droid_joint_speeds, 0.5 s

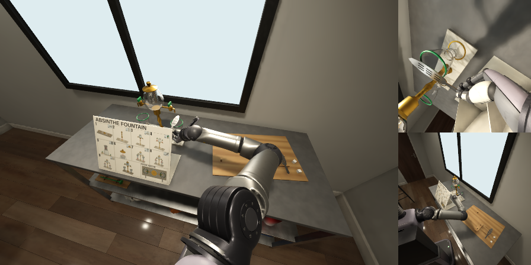R joints 133 116 38 112 55 35 19, 472 -449 162, 100 -10 0, 0 1 -100, 0, tips 13 35 105, 19 44 106, 6 44 105, -8 36 47. Torso joints 828. Base. Head -61 46. Camera 88 -74 682, 34 -61 -72, -88 -48 0

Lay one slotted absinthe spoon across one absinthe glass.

[0.03, 0.00, -0.07, -0.01, -0.08, -0.01, 0.08, 1.00, 0.000, 0.000, 0.000, 0.000, 0.000, 0.000, 0.000, 0.000, 0.000, 0.000, 0.000, 0.000, 0.000, 0.000, 0.000, 0.000, 0.00, 0.00]
